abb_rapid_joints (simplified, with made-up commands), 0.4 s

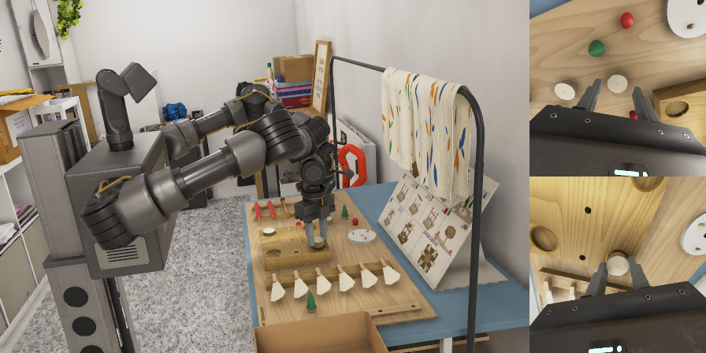R joints 110 -4 -115 83 -65 22 -122, 533 2 814, 0 0 -100, 86 50 0, 37. L joints 108 20 -125 81 -64 21 122, 605 226 791, 0 0 -100, -49 -87 0, 55. Torso joints 573. Base. Camera 349 -1137 1407, 5 95 -32, 99 -8 -11
T_ROB_R: MoveAbsJ [109.6,-4.0,-115.5,83.2,-65.2,22.4,-122.4], v10, fine, tool0;
T_ROB_R: g_MoveTo 36.9;
T_ROB_L: MoveAbsJ [108.4,19.6,-125.3,81.4,-63.7,21.1,121.7], v10, fine, tool0;
T_ROB_L: g_MoveTo 55.3;
Set_torso [573.0];
Set_base [0.0,0.0,0.0];

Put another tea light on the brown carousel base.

T_ROB_R: MoveAbsJ [108.4,-4.1,-116.0,83.0,-64.6,21.3,-122.4], v30, fine, tool0;
T_ROB_R: g_MoveTo 33.4;
